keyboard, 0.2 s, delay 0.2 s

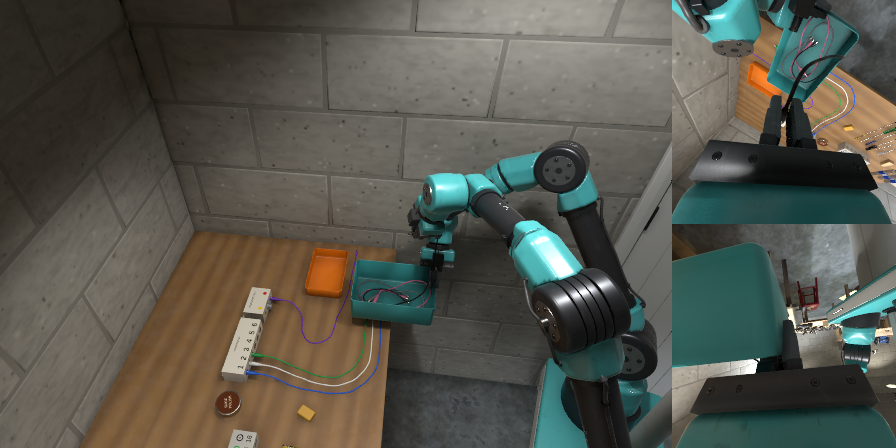R 267 1081 893, -10 77 -63, 99 0 -15, 3. L 196 829 856, -13 93 34, 7 35 -93, 11. Camera 2021, -2 68 73, 100 2 0

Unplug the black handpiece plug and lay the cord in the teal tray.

R> x2 L> a33 f22 w21 k1 q6 l3 x11
